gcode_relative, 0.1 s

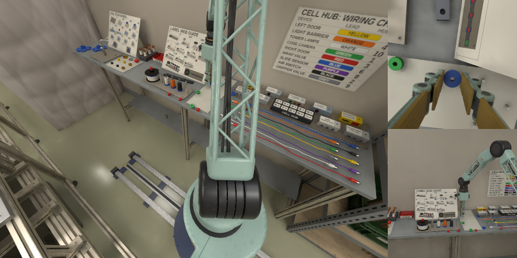R 463 -639 51, 0 -1 -100, 1 -100 1, 35. Base. Camera 25 148 612, 37 -51 -77, -81 -59 0

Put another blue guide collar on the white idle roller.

G91 G1 X6.0 Y3.6 Z13.7 A0.0 B0.0 C0.0 S23.6
